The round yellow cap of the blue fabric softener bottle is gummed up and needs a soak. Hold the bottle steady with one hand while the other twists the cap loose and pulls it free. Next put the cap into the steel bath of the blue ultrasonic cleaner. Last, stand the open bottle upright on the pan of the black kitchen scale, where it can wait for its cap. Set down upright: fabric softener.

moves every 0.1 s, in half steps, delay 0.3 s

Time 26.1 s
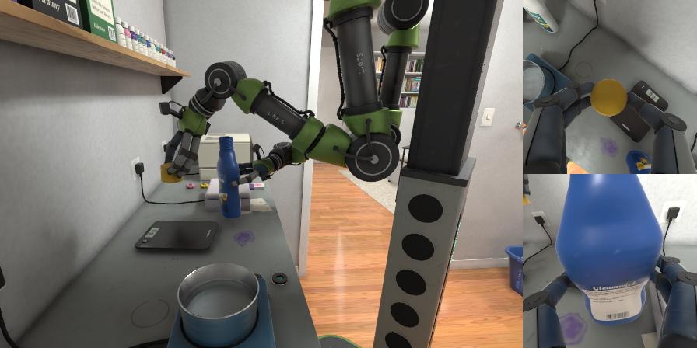C517 R473564462408526472471500596101t500444645i512564646m488559646e601531479 L447541395461587470439500579041t500529644i512471646m488470646e557529393

R423498424 L492528372498490500500
R426500428 L516530376498490500500
R431504433 L540528383498490500500
R446508448 L572526401498490500500
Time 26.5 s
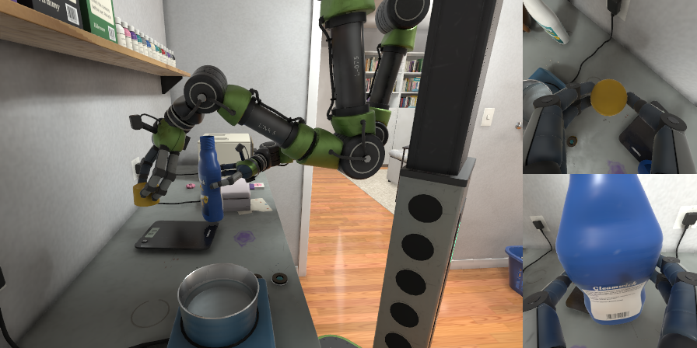C517 R461564451408526472471500596101t500444645i512564646m488559646e592530479 L442545376462587468435500576041t500529644i512471646m488470646e552530398

R462512462 L598522422498490500500
R481508480 L617516442498490500500
L627516454500490500500
R502496500 L627522462500490500500
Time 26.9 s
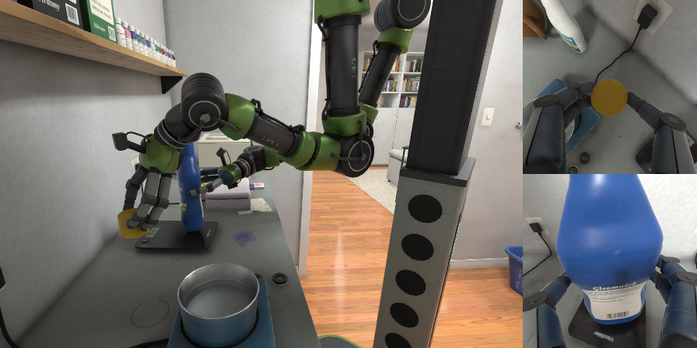C517 R448566439407526472471500596101t500444645i512564646m488559647e578527476 L446551356464587466431500573041t500529645i512472646m488471646e550530403

L619532466500490500500
L598542471498490499500
L571544478498492499500
L542532487
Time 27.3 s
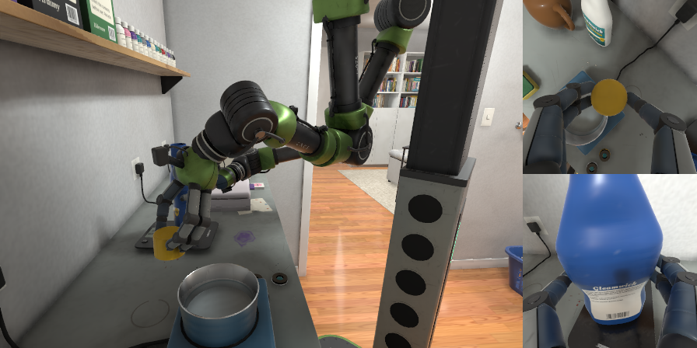C517 R445567436407526472471500596101t500444645i512564646m488559646e574526475 L466554347465587464427500569041t500529645i512472646m488471646e555526417

L521516495
hold
hold
hold
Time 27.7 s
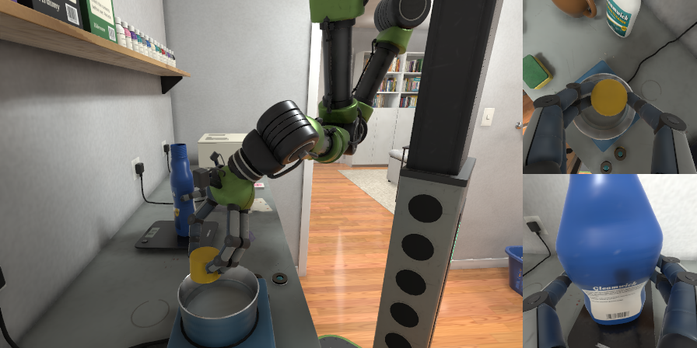C517 R445568436408526472471500596101t500444645i512564646m488559646e573526475 L480561342467586462424500565041t500529645i512472646m488471646e552523428

hold
hold
hold
R504492501
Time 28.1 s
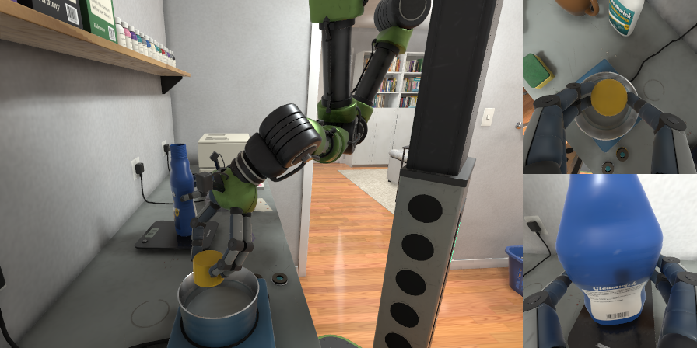C517 R445567436408526472471500596101t500444645i512564646m488559646e573526475 L480562342468586461424501565041t500529645i512472646m488471646e552523428

L506498500
hold
hold
hold
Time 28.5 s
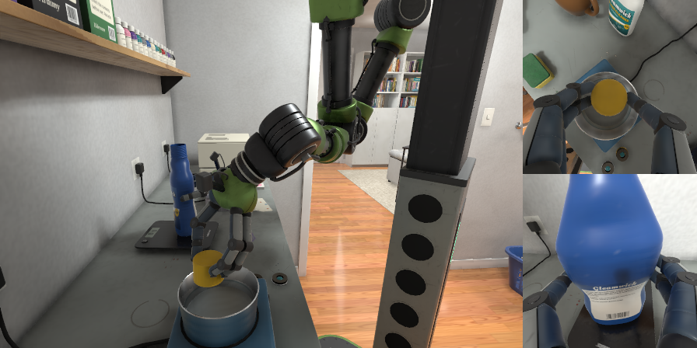C517 R445567436408526472471500596101t500444645i512564646m488559646e573526475 L480562342468586461424501565041t500529645i512472646m488471646e552523428

L504498499
hold
R504494499 L501508498
L500530494
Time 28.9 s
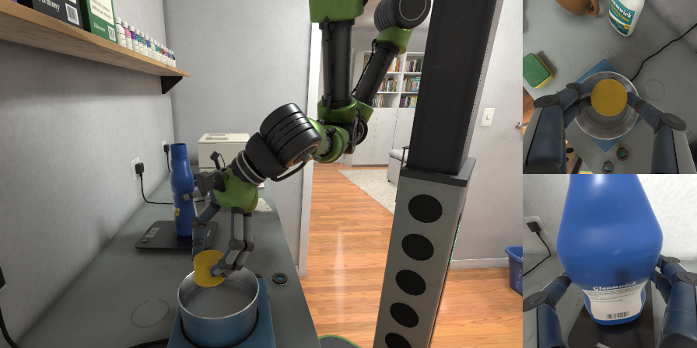C517 R445567436408526472471500596101t500444645i512564646m488559646e574526475 L481562342468586461424501565041t500529645i512472646m488471646e552523428

L498552490
L498572490
L500574494
L503570497
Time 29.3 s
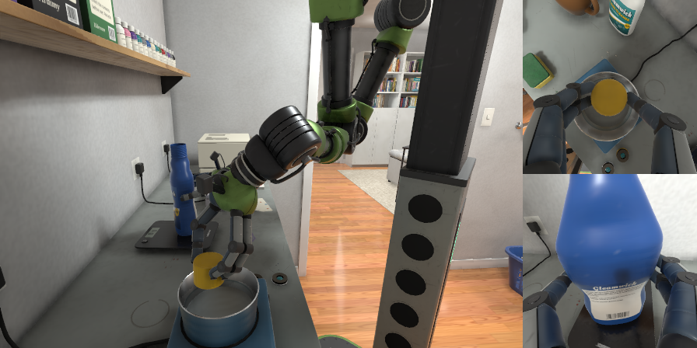C517 R445567436408526472471500596101t500444645i512564646m488559646e574526475 L480565342468586462424501565041t500529645i512472646m488471646e551523428

L504556501
L504542501
L504528501
Lt500472490i500521494m500522494
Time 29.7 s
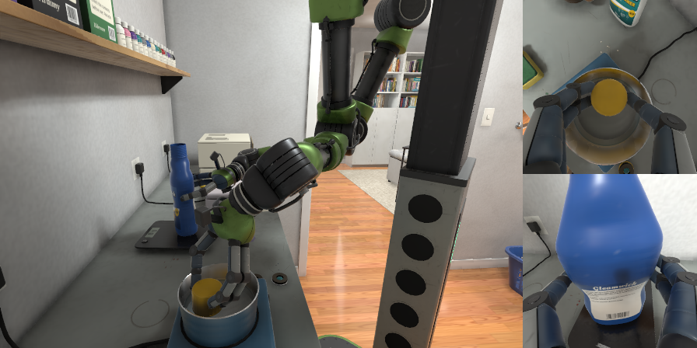C517 R445567436408526472471500596101t500444645i512564646m488559646e574526475 L479576341468586462424501565041t500529645i512472646m488471646e551524427

hold
hold
hold
Lt500476491i500519494m500520494
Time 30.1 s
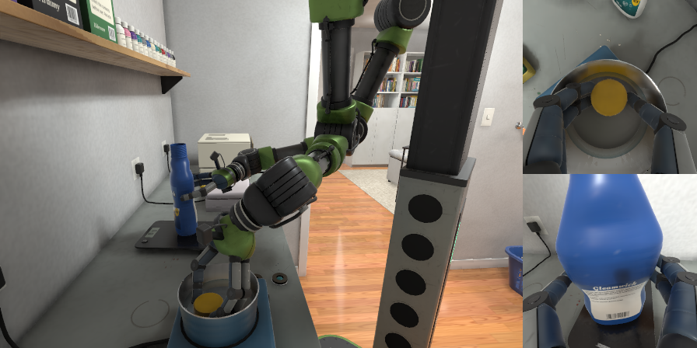C517 R445567436408526472471500596101t500444645i512564646m488559646e574526475 L480582341468586461424501565041t500529645i512472646m488471646e551524427

L504496501t500488497i500509498m500510498
Lt500502500i500498500m500499500
R504496501 L504492501t500507501i500494500m500495500
R504504501 L502480500t500508501i500493500m500495500
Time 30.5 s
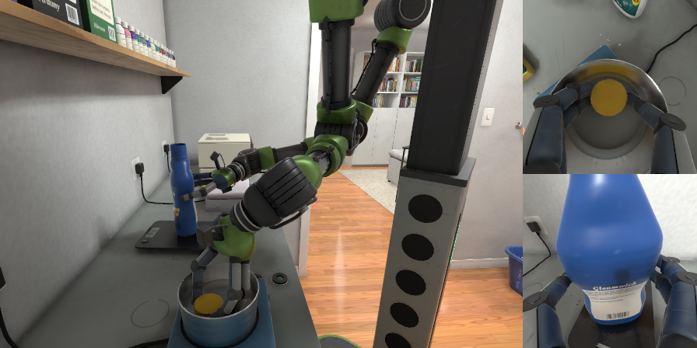C517 R445567436408526472471500596101t500444645i512564646m488559646e574526475 L480582341468586461424501565041t500529645i512471646m488470646e551524427

R504514501 L502462500t500507501m500495500
R504518501 L502438500t500503500i500498500m500498500
R504516501 L504420501t500499500
L504402501t500499500
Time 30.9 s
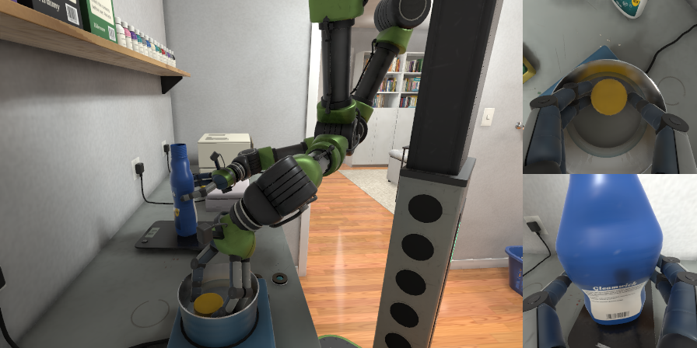C517 R445568436408526472471500596101t500444645i512564646m488559646e573526475 L480581341468587462424501565050t500534645i512467646m488466647e551524427

L504392499
L504386499
R504496499 L504390499
L504408499
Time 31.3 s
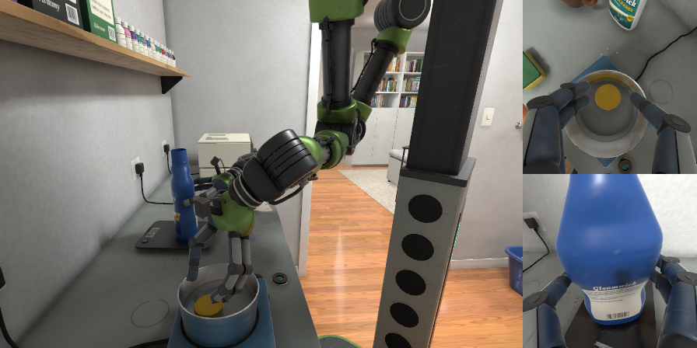C517 R445571436407526472471500596101t500444645i512564646m488559646e572525475 L480567341468586461424501565055t500536646i512464646m488464647e551524427

L504428499
L504456499
hold
hold
